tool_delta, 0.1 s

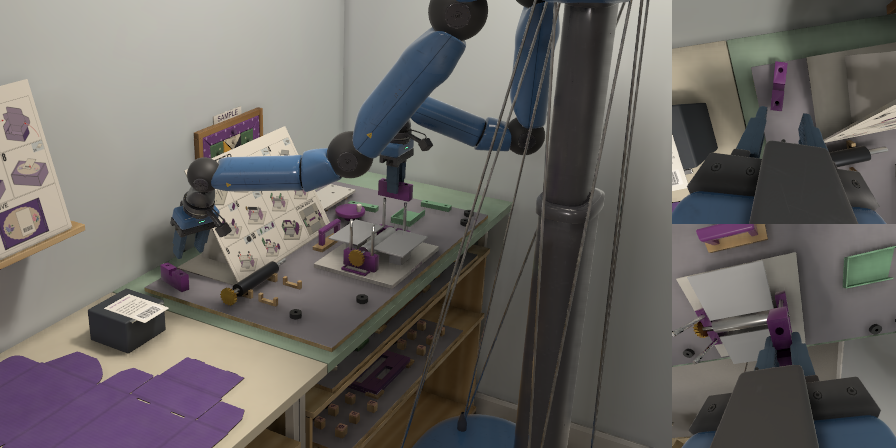R 161 818 2153, 0 100 0, 51 0 86, 21. L -329 879 1898, -25 92 31, 78 0 63, 46. Base. Camera 1001, 0 39 92, 100 -1 0

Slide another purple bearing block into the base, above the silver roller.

R500500500500500500479 L507491508502501495500
